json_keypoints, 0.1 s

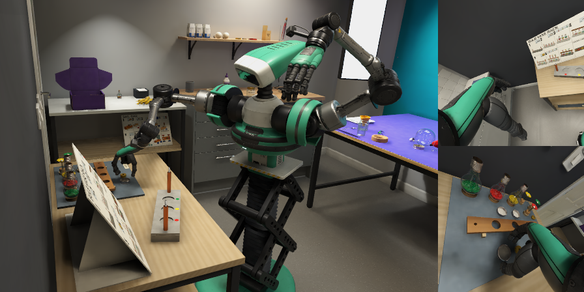R 475 -377 57, -1 0 -100, 44 -90 0, 53, tips 15 13 124, 24 80 125, 6 81 125, -10 40 66, -21 39 60. L 369 303 486, 0 0 -100, -100 0 0, 96, tips 15 12 123, 21 -106 124, 4 -106 125, -13 -107 122, -28 -104 102. Base. Camera 1292 763 656, -74 -59 -32, -63 77 5
{"right": {"points": [476.0, -376.1, 176.6, 459.2, -343.8, 56.6, 491.5, -409.3, 56.7], "thumb": [15.1, 12.7, 124.2], "index": [23.5, 80.4, 125.4], "middle": [6.1, 81.2, 124.9], "ring": [-9.9, 40.0, 66.0], "little": [-21.3, 39.0, 59.9]}, "left": {"points": [369.2, 303.2, 605.9, 311.4, 303.0, 485.8, 427.4, 302.9, 485.9], "thumb": [15.0, 12.0, 123.1], "index": [21.1, -105.7, 124.2], "middle": [4.0, -106.2, 125.3], "ring": [-12.6, -106.9, 121.5], "little": [-28.2, -104.4, 102.2]}, "base": [0.0, 0.0, 0.000]}

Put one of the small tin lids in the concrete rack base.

{"right": {"points": [473.7, -381.2, 175.3, 456.5, -349.0, 55.2, 489.0, -414.9, 55.4], "thumb": [15.2, 12.2, 124.4], "index": [23.7, 80.2, 125.6], "middle": [6.3, 81.6, 125.4], "ring": [-9.8, 40.1, 66.5], "little": [-20.6, 39.1, 60.0]}, "left": {"points": [369.8, 303.9, 605.5, 311.9, 303.7, 485.4, 427.9, 303.6, 485.5]}}
